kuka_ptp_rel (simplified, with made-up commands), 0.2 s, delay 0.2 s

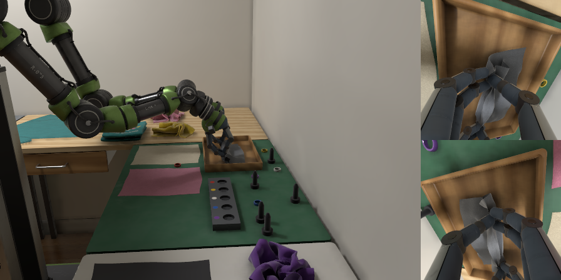R joints -30 26 72 -36 -54 -134, 683 44 48, 27 0 -96, -96 10 -27, 0, tips 0 -2 143, 12 7 145, -12 9 145. L joints -6 15 89 -11 -49 -165, 684 176 48, 27 0 -96, 96 10 27, 0, tips 0 4 145, 12 -11 144, -12 -7 147. Torso joints 609. Base. Camera 589 -1149 509, 4 94 -33, 100 -5 -2

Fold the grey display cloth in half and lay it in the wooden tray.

R: PTP_REL {A1 -0.28, A2 -0.60, A3 0.13, A4 -0.90, A5 0.49, A6 0.84}
L: PTP_REL {A1 -0.04, A2 -0.51, A3 -0.01, A4 -0.14, A5 0.50, A6 0.20}
